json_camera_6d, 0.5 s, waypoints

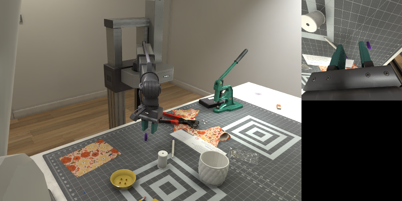R -5 120 1031, -3 91 41, -87 -23 43, 34. Base. Camera 663, 3 -91 -41
{"arm": {"position": [-0.005, 0.120, 1.031], "rotation": [-0.484, 0.348, -0.803, -0.874, -0.229, 0.428], "gripper": 0.034}, "base": [0.000, 0.000, 0.000]}

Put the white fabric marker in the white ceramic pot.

{"arm": {"position": [0.103, 0.131, 1.014], "rotation": [-0.114, 0.405, -0.907, -0.993, -0.068, 0.095], "gripper": 0.034}, "base": [0.000, 0.000, 0.000]}
